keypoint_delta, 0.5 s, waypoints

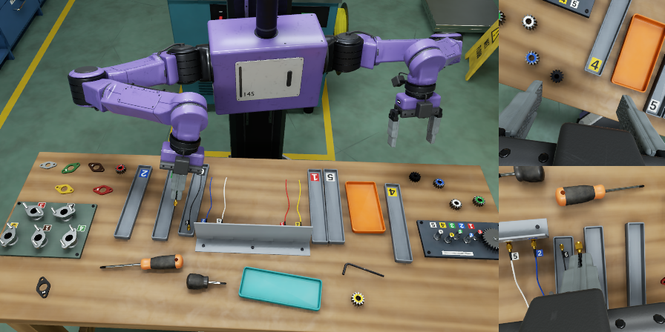R -177 816 575, -21 90 -38, -97 -24 -2, 3. L 419 795 729, 4 93 -37, -99 0 -12, 94. Base. Camera 950, 0 78 63, 100 0 0

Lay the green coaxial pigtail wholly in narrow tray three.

R444528484508505509516509509 L501500500498501501498502499 B500500500
